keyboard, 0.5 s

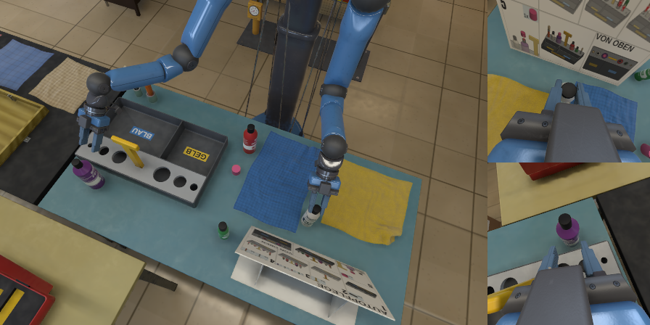R -524 904 526, -34 75 -58, -86 0 50, 46. L 263 942 309, -14 75 -65, -98 1 21, 27. Base. Camera 1911, 2 89 45, 100 -2 0

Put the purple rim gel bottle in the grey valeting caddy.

R> a1 s1 z16 L> x27
